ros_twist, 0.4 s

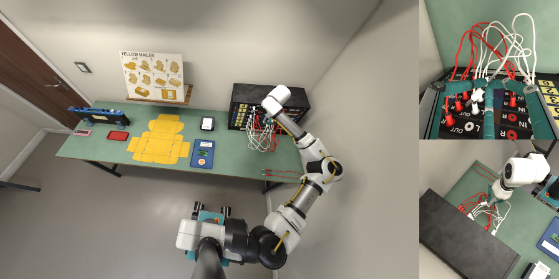R 691 -294 1122, 22 -21 -95, 48 87 -8, 0, tips 0 -11 199, 2 2 200, -5 2 201. Base. Camera 77 3 1859, 50 8 -86, 16 -99 0

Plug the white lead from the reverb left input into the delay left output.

twist: {linear: {x: 0.058, y: -0.072, z: 0.006}, angular: {x: -0.39, y: 0.33, z: 0.88}}
gripper: {position: 0.044}
thumb: {thumb_x: 0.000, thumb_y: 0.000, thumb_z: 0.000}
index: {index_x: 0.000, index_y: 0.000, index_z: 0.000}
middle: {middle_x: 0.000, middle_y: 0.000, middle_z: 0.000}
cmd_vel: {linear: {x: 0.000, y: 0.000}, angular: {z: 0.000}}
